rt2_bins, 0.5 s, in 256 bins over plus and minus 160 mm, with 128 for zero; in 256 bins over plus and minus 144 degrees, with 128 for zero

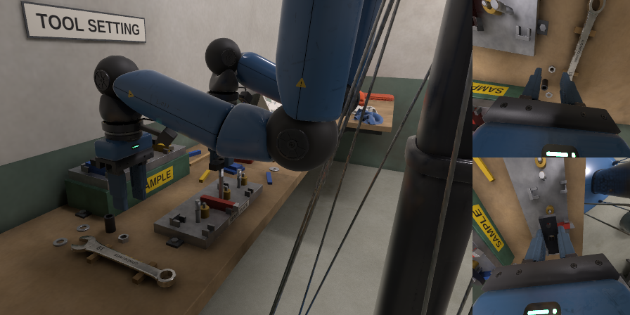R 310 31 135, 0 0 -100, -100 0 0, 27. L 400 230 100, 0 0 -100, 0 100 0, 38. Base. Camera -16 622 375, 41 -85 -33, -89 -45 3

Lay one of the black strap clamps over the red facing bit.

0 128 128 123 128 128 128 205 128 128 128 128 128 128 151 128 128 128
